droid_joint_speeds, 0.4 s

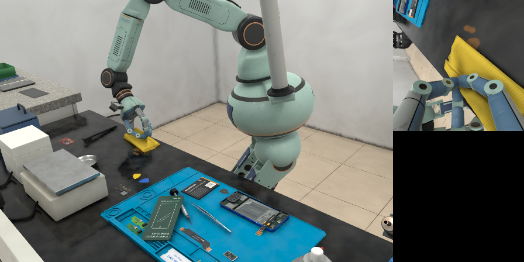R joints -8 48 99 45 63 24, 360 222 23, -47 59 -66, 41 -51 -75, 0, tips 0 -6 144, 8 2 144, -8 3 145. Torso joints 266. Camera 120 1379 557, 5 -91 -42, -100 -2 -7

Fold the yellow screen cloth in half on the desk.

[0.00, 0.00, 0.00, 0.00, 0.00, 0.00, 1.00, 0.000, 0.000, 0.000, 0.000, 0.000, 0.000, 0.000, 0.000, 0.000, 0.000]
